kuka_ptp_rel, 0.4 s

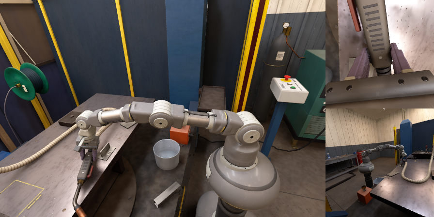R joints -17 71 -12 31 16 67 76, 745 193 358, 19 11 -98, 90 38 22, 45. Torso joints 87. Camera 179 644 983, 28 -81 -52, -95 -29 -6

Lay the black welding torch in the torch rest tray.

PTP_REL {A1 0.47, A2 -1.17, A3 0.42, A4 -0.92, A5 0.23, A6 2.57, A7 -0.25}
GRIP(35.2)
